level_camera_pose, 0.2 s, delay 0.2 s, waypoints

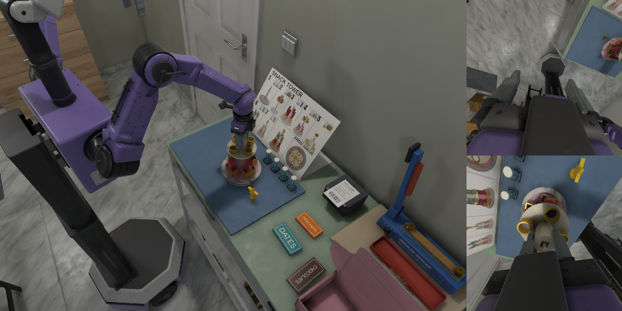R 29 858 806, 0 100 -1, -44 0 -90, 37. L -371 513 1158, 0 100 0, 67 0 -74, 94. Base. Camera 1056, 0 76 65, 100 0 0
R507714451500600499456500410037 L407628539500600500567500426094 B500500500

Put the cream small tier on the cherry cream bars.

R507720452500600500457500410027
